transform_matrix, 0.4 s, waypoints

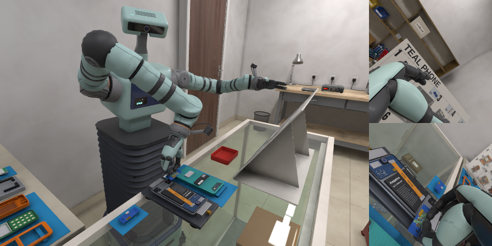R 511 -205 48, 0 0 -100, 16 -99 0, 1, tips 15 29 90, 16 46 92, 5 38 53. L 567 298 278, 40 -90 17, -91 -37 16, 81, tips 13 10 103, 18 -89 104, 3 -89 105. Base. Camera 889 -545 393, -65 68 -34, 71 70 2
right matrix: 0.987 0.158 -0.001 0.511 0.158 -0.987 -0.001 -0.205 -0.002 0.001 -1.000 0.048; gripper: 0.001; thumb: 0.015 0.029 0.090; index: 0.016 0.046 0.092; middle: 0.005 0.038 0.053
left matrix: 0.080 -0.915 0.396 0.567 0.221 -0.371 -0.902 0.298 0.972 0.160 0.173 0.278; gripper: 0.081; thumb: 0.013 0.010 0.103; index: 0.018 -0.089 0.104; middle: 0.003 -0.089 0.105
base: 0.000 0.000 0.000

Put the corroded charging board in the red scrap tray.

right matrix: 0.892 0.452 -0.001 0.518 0.452 -0.892 0.003 -0.043 0.001 -0.003 -1.000 0.049; gripper: 0.000; thumb: 0.016 0.033 0.088; index: 0.016 0.041 0.088; middle: 0.005 0.038 0.052
left matrix: 0.080 -0.915 0.396 0.567 0.222 -0.371 -0.902 0.299 0.972 0.160 0.173 0.277
